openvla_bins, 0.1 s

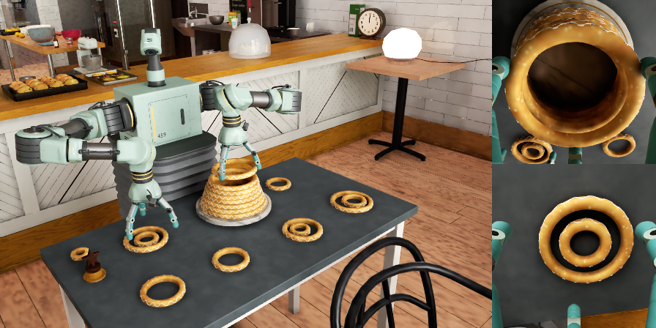R -295 182 1376, 4 92 40, -100 0 8, 142, tips 0 -80 147, 69 39 146, -69 40 147. L -40 10 1507, 4 91 41, 100 -4 0, 142, tips 0 82 146, 70 -39 146, -70 -38 147. Base. Camera 759, -3 -92 -40

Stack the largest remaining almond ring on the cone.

126 131 127 128 128 128 255 128 128 128 128 128 128 128 128 128 127 131 129 128 128 128 234 128 128 128 128 128 128 128 128 128 128 128 128
